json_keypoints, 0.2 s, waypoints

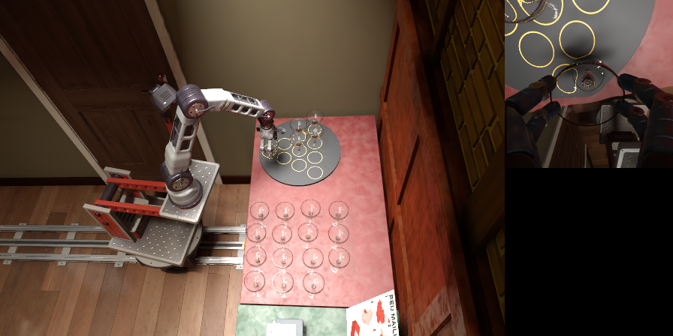R 663 321 149, -1 -1 -100, 3 -100 1, 73, tips 19 -46 147, 18 42 147, -18 43 146, -18 -47 146. Base. Camera 1168 -876 1852, -27 50 -82, 95 28 -13
{"arm": {"points": [664.3, 322.5, 268.9, 662.0, 367.6, 148.4, 664.9, 275.1, 149.3], "thumb": [18.8, -46.2, 146.5], "index": [18.4, 42.4, 146.5], "middle": [-18.4, 42.5, 146.4], "ring": [-18.4, -46.5, 146.5]}, "base": [0.0, 0.0, 0.000]}

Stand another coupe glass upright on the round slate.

{"arm": {"points": [679.7, 375.8, 267.9, 674.0, 414.2, 147.8, 684.7, 336.8, 147.9], "thumb": [18.6, -37.6, 146.9], "index": [18.4, 25.7, 144.9], "middle": [-18.4, 25.8, 144.7], "ring": [-18.4, -25.7, 144.5]}}
